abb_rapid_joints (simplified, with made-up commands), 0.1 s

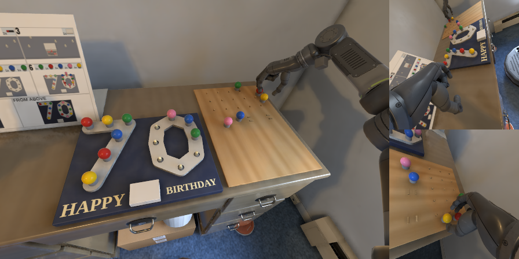R joints 111 52 -86 41 119 -78 -62, 657 -458 61, 0 0 -100, 65 76 0, 38, tips 15 20 124, 24 73 126, 6 73 126, -10 40 66, -21 39 60. L joints 99 82 -55 108 118 -85 -31, 440 342 153, 0 0 -100, -47 88 0, 32, tips 16 -15 108, 16 -79 109, 6 -44 74, -10 -40 66, -21 -39 59. Torso joints 109. Base. Head -15 33. Camera 225 -23 409, 62 -22 -75, -25 -97 8
T_ROB_R: MoveAbsJ [110.8,52.3,-86.0,41.3,118.5,-78.4,-62.1], v10, fine, tool0;
T_ROB_R: g_MoveTo 37.5;
T_ROB_R: Set_thumb [15.1,20.4,124.4];
T_ROB_R: Set_index [23.7,72.8,125.5];
T_ROB_R: Set_middle [6.2,73.1,125.6];
T_ROB_R: Set_ring [-10.0,40.2,66.2];
T_ROB_R: Set_little [-20.9,39.4,59.6];
T_ROB_L: MoveAbsJ [99.0,82.4,-54.5,107.7,118.3,-85.1,-31.2], v10, fine, tool0;
T_ROB_L: g_MoveTo 31.7;
T_ROB_L: Set_thumb [15.8,-14.7,108.0];
T_ROB_L: Set_index [15.7,-79.1,109.2];
T_ROB_L: Set_middle [6.0,-43.6,73.8];
T_ROB_L: Set_ring [-9.8,-40.0,66.1];
T_ROB_L: Set_little [-21.1,-39.0,59.3];
Set_torso [109.3];
Set_base [0.0,0.0,0.0];
Set_head [-15.1,32.6];

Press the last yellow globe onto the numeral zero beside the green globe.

T_ROB_R: MoveAbsJ [110.7,52.5,-86.0,41.8,118.4,-78.2,-62.0], v20, fine, tool0;
T_ROB_R: g_MoveTo 37.7;
T_ROB_R: Set_thumb [15.2,20.4,124.4];
T_ROB_R: Set_middle [5.8,72.8,125.6];
T_ROB_R: Set_ring [-10.0,40.0,66.1];
T_ROB_R: Set_little [-21.4,39.3,58.9];
T_ROB_L: g_MoveTo 31.8;
T_ROB_L: Set_thumb [15.9,-14.2,108.7];
T_ROB_L: Set_index [15.8,-79.7,109.1];
T_ROB_L: Set_middle [6.0,-43.6,73.9];
T_ROB_L: Set_ring [-9.8,-40.1,66.1];
T_ROB_L: Set_little [-20.8,-38.9,59.3];
Set_base [-0.1,-0.2,0.0];
Set_head [-15.1,32.5];
